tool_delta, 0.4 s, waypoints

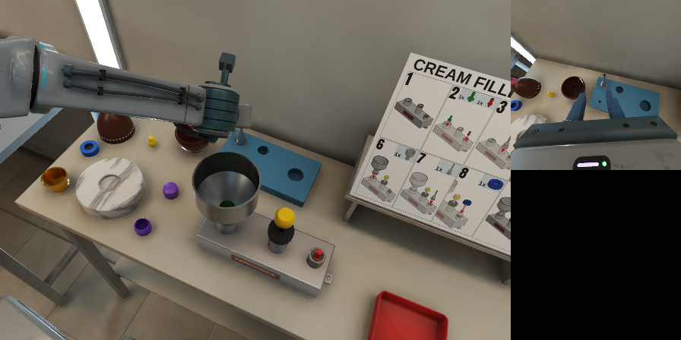R -32 536 532, 4 73 68, 100 0 -6, 37. Camera 765, 5 81 59, 100 -6 0

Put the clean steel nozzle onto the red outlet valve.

R503532628512497489500
